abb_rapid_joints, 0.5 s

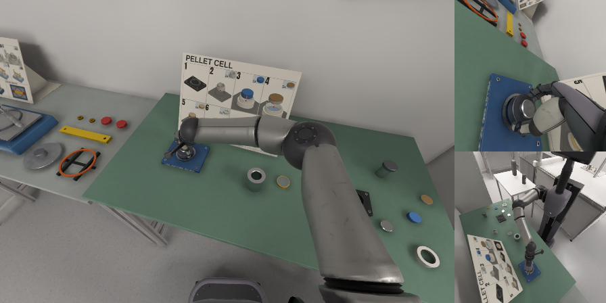R joints 98 1 64 73 -104 -40 52, 558 166 42, 0 0 -100, 83 56 0, 51, tips 13 7 105, 20 71 105, 5 71 105, -9 36 48. Torso joints 778. Base. Camera 127 1 584, 62 1 -79, 2 -100 0
MoveAbsJ [98.3,1.5,64.0,73.2,-104.3,-39.8,51.5], vmax, fine, tool0;
g_MoveTo 51.0;
Set_thumb [12.9,7.5,104.5];
Set_index [19.9,71.0,105.5];
Set_middle [5.3,71.1,105.0];
Set_ring [-8.6,35.8,47.5];
Set_torso [778.4];
Set_base [0.0,0.0,0.0];

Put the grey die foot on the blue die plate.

MoveAbsJ [97.7,0.9,63.0,72.9,-105.6,-39.2,52.6], vmax, fine, tool0;
g_MoveTo 36.1;
Set_thumb [14.4,30.0,101.1];
Set_index [18.8,59.4,104.4];
Set_middle [5.2,60.6,103.1];
Set_ring [-8.6,35.0,48.1];
